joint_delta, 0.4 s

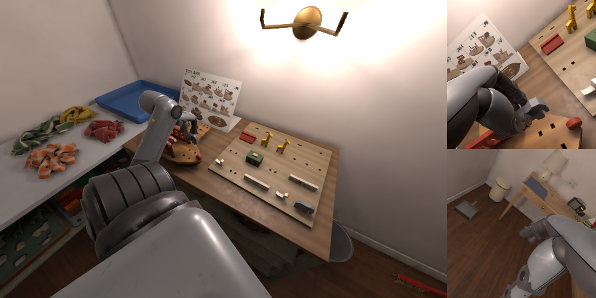R joints 82 120 -67 119 -101 95 -95, 421 -437 341, 0 0 -100, 36 -93 0, 96, tips 17 -13 122, 29 106 123, 6 107 125, -18 107 121. L joints -22 27 50 133 48 -92 -1, 310 559 173, 1 0 -100, -95 -31 -1, 8, tips 17 -34 123, 24 -58 125, 6 -58 124, -13 -42 57. Torso joints 658. Base. Head 52 46. Camera 100 64 614, 43 55 -72, 78 -62 0

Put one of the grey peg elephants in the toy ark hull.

R500499500500499500501500t500500500 L438408516536501535436492t505466484i498519492m500517491r500501501 B500500500
